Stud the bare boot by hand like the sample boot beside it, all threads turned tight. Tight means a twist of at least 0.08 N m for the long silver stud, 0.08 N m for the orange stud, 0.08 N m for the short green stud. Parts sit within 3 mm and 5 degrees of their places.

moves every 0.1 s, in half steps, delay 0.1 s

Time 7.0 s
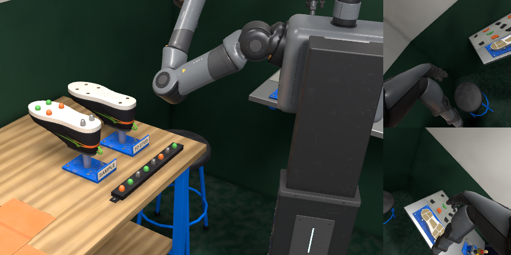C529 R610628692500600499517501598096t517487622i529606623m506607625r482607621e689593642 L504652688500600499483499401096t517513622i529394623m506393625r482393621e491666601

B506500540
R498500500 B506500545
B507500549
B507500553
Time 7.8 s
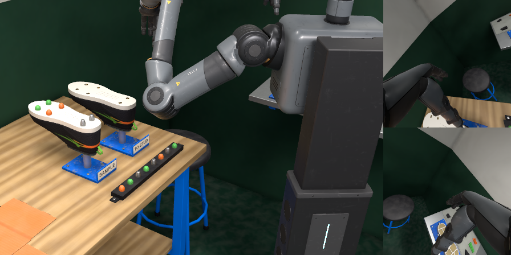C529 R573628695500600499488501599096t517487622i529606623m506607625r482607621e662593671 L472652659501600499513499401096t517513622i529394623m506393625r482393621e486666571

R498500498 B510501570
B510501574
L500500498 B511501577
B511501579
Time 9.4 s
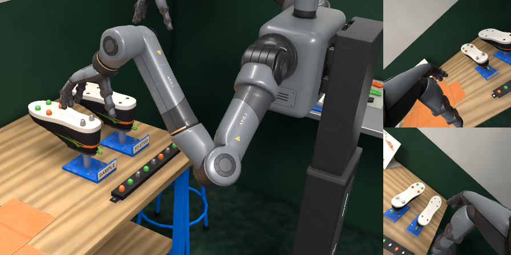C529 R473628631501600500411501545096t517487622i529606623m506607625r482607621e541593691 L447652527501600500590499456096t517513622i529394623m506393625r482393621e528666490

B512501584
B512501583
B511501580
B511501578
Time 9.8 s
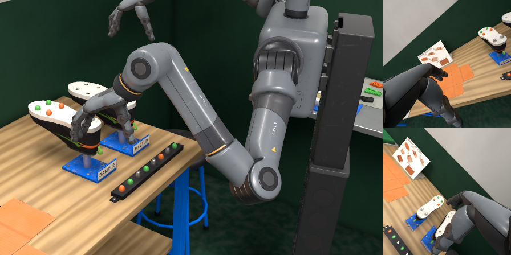C529 R461628602501600500402501521096t517487622i529606624m506607625r482607621e512593677 L461652495501600500598499479096t517513622i529394623m506393625r482393621e549666480

B510501575
B510501573
B510501570
B510501567
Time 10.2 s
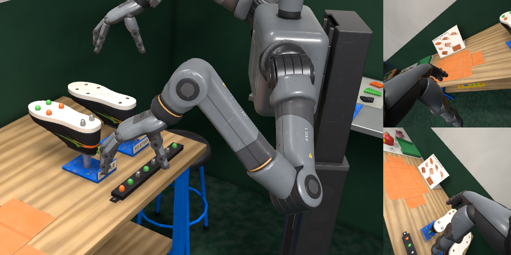C529 R457628574501600500400501499096t517487622i529606623m506607625r482607621e490593659 L481652470501600501600499502096t517513622i529394623m506393625r482393621e570666475

B509501563
B508501559
B507501555
L500498502 B507501551
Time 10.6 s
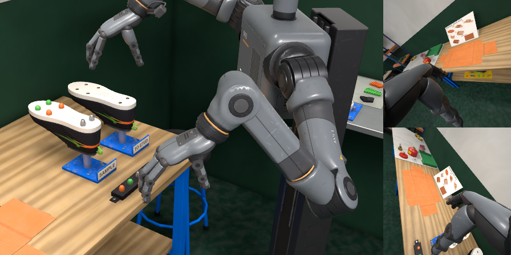C529 R458629550501600500402501480096t517487622i529606623m506607625r482607621e476593641 L502652453501600501598499520096t517513622i529394623m506393625r482393621e587666474

B507501548
R498500502 B506501543
B505501539
B505501534
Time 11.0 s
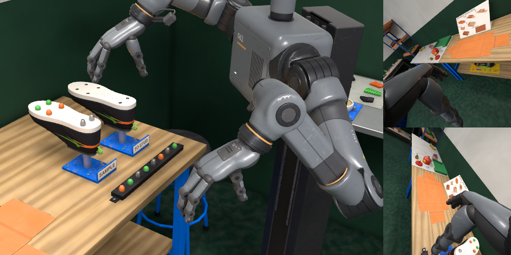C529 R462629533501600500406501466096t517487622i529606623m506607625r482607621e467593627 L519652443501600501594499534096t517513622i529394623m506393625r482393621e600666475

B504501530
B503501524
L498500502 B502501519
B502501515
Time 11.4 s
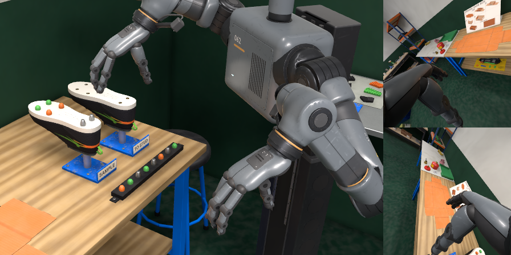C529 R466628522501600501409501458096t517487622i529606624m506607625r482607621e463593618 L530652437500600501591499542096t517513622i529394623m506393625r482393621e607666477

R498500504 B501501510
L498498500 B501501505
hold
hold
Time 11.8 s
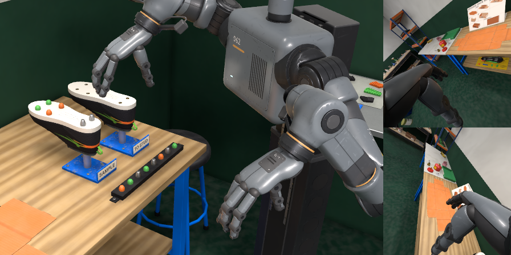C529 R467629521501600500410501456096t517487622i529606623m506607625r482607621e462593616 L533652436500600501590499544096t517513622i529394623m506393625r482393621e609666477

R500498500
hold
hold
hold
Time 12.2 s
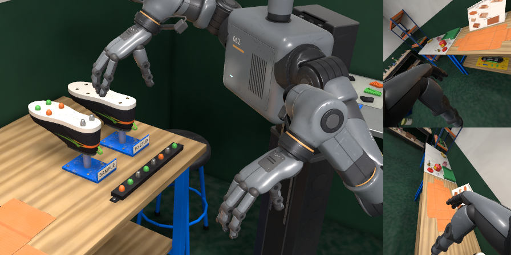C529 R467628521501600500410501456096t517487622i529606624m506607625r482607621e462593616 L533652436501600501590499544096t517513622i529394623m506393625r482393621e609666477

hold
B500500500
Rr500497501
Rr502477499
Rr505443481
Rr504440456
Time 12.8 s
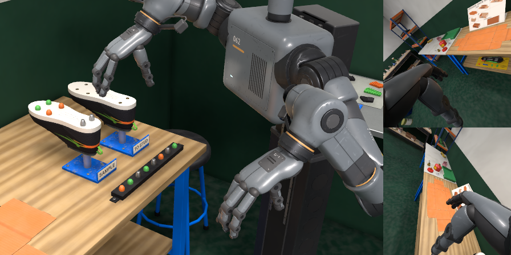C529 R467628521501600500410501456096t517487622i529606624m506607625r485578619e462593616 L532652436501600501590499544096t517513622i529394623m506393625r482393621e609666477

Rr502462451
hold
hold
Rr500500494
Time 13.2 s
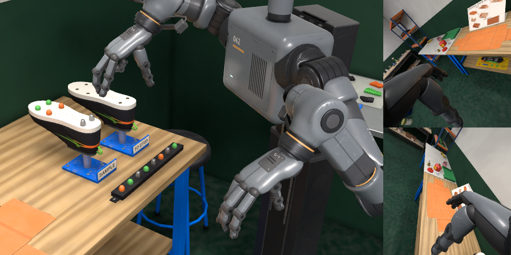C529 R467628521501600500410501456096t517487622i529606623m506607625r487540571e462593616 L532652436501600501590499544096t517513622i529394623m506393625r482393621e609666477

R501504506500504500500t500504501i500497501m500496500
R505520526500518500500t500509502i499491501m500491500
R509540549498534500500t500511501i499489501m500488500
R514560573498550502500t500512501i499488500m500488500
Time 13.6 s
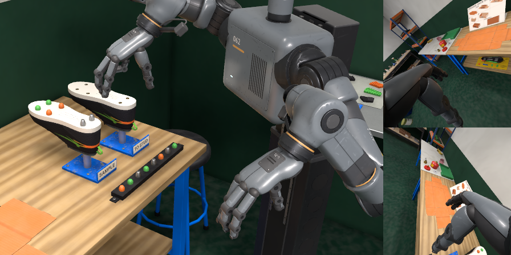C529 R468633526501600500405500469086t517495624i528597625m506599625r487540567e462594618 L532652436501600501590499544096t517513622i529394623m506393625r482393621e609666477

R517574589500562500500t500512500i499489500m500488500e505482524
R518582597502568500500t500512500i499489500m500488500e514456523
R521582600502570500500t500512500i499488500m500488500e520448516
R521582600502572500500t500512500i499489500m500488500e519456510
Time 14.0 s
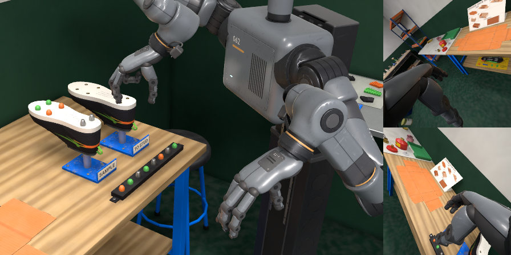C529 R472650546500600499401500516057t517510624i527583625m506583625r487540567e464587623 L532652437501600501590499544096t517513622i529394623m506393625r482393621e609666477

R519584603500572500500t500510500i499488500m500488500e517468506
R517586605500572498500t500509500i499488500m500488500e505494508
R517584603502566498500t500509500i499494500m500495500
R519586603502556498500t500504500i500495500m500495500
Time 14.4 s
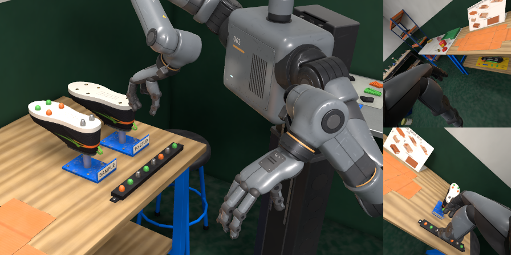C529 R476670570500600499426500567030t517523624i526569625m506570625r487540567e464586625 L533652436500600501590499544096t517513622i529394623m506393625r482393621e609666477

R519586603502544498500t500504499i500496499m500496499r500500499
R519584603502536500500t500500499i500498500m500499500r500500499
R521584600500530500500t500502500i500498500m500499500
R521584600500528500500t501511498i500495499m500495499r500500498
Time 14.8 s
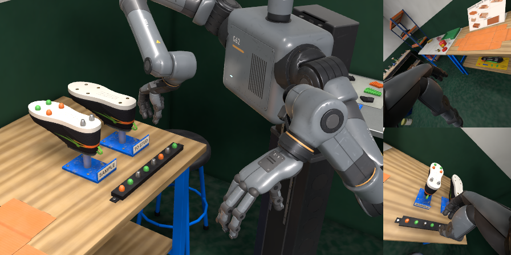C529 R481689592500600499446500584025t517525623i525566625m506567624r487540566e461596635 L532652436500600501590499544096t517513622i529394623m506393625r482393621e609666477

R519582601500526500500t500501500i500501500m500499500r500500501e497540549
R519584601502528500500t499499500m500501500r500500501e498540553
R519586599502528500500t499496501e502552554
R518590593500524500500e506558554
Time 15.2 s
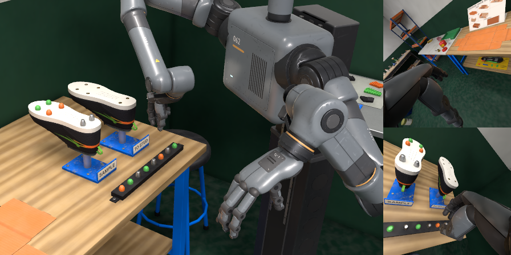C529 R484705611500600500462500592023t517527623i525567625m506567624r487540567e461606646 L532652436501600501590499544096t517513622i529394623m506393625r482393621e609666477

R516594577500520500500
R509590543500512500500
R504576516
R500542500
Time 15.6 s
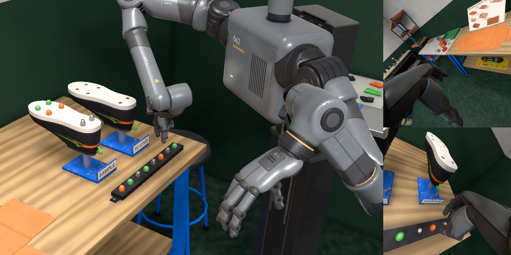C529 R487724623499600500471500596024t517526623i525567625m506567624r487540567e460618649 L532651437501600501590499544096t517513622i529394623m506393625r482393621e609666477

R500512498
hold
hold
hold
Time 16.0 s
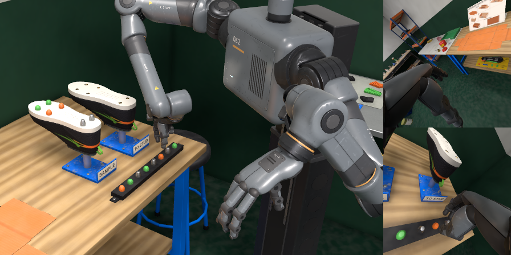C529 R487726622499600500471500596024t517526623i525567625m506567624r487540567e460619648 L533652437500600501590499544096t517513622i529394623m506393625r482393621e609666477

R496526498
R494552499
R496556498
R498546500
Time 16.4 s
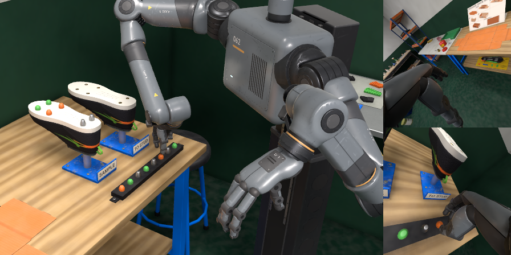C529 R486734622500600500471500596024t517526623i525567625m506567624r487540567e459625645 L532652436501600501590499544096t517513622i529394623m506393625r482393621e609666477

R498536500
R500524500500502500500
R502512500
R500512500500500498500
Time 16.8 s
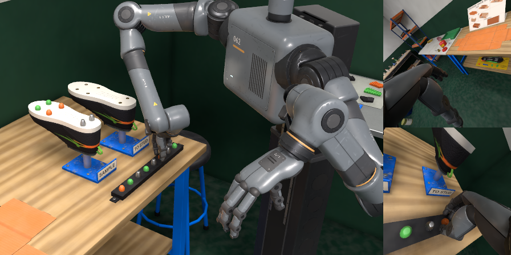C529 R486738622499600500471500596024t517527623i525568625m506567624r487540567e459629644 L533652436500600501590499544096t517513622i529394623m506393625r482393621e609666477

Ri500499500
hold
R500510502t500499501
R500506500
R500502498t500501500i500497500m500498500
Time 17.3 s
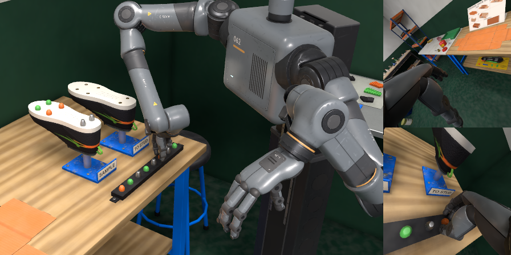C529 R486738622500600500471500596023t517527624i525568625m506567624r487540567e459628644 L533652436500600501590499544096t517513622i529394623m506393625r482393621e609666477

Rt500504500i499495500m500496500
R500506500t500504500i499495500m500496500
R500508500i499494500m500496500
R500510500t500505500i499493499m500496500
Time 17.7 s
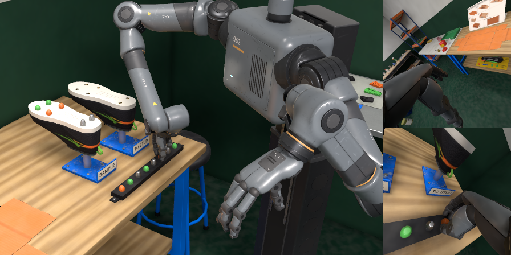C529 R486738622500600500471500596018t517529624i525565625m506563624r487540567e459628644 L533652436500600501590499544096t517513622i529394623m506393625r482393621e609666477

Rt500506500i499492499m500496500
Rt500506500i499494499m500495500
Rt500507499i500497499m500495500
Rt500505499i500495499m500499500
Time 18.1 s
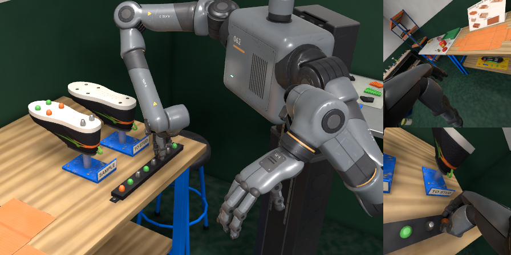C529 R486738622500600500471500596013t517531624i525563625m506558625r487540567e459628644 L533652436500600501590499544096t517513622i529394623m506393625r482393621e609666477

Rt501510497i499492498m500498498r500500499
Rm500497498r500500497
Rt501511497i500495498m500495498
Ri500494498r500500497
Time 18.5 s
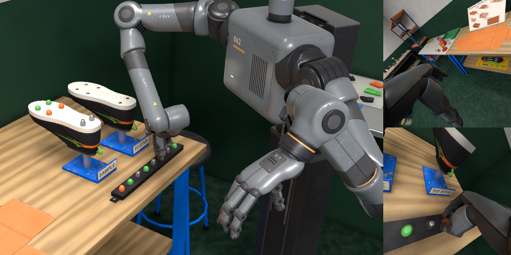C529 R486738622500600499471501596010t517532624i525559625m506559624r487540564e459628644 L533652436500600501590499544096t517513622i529394623m506393625r482393621e609666477

Rt501513497m500494498r500500497
R498506502t501514496r500500497
R500502502t501513497r500500497
R500496502r500500497
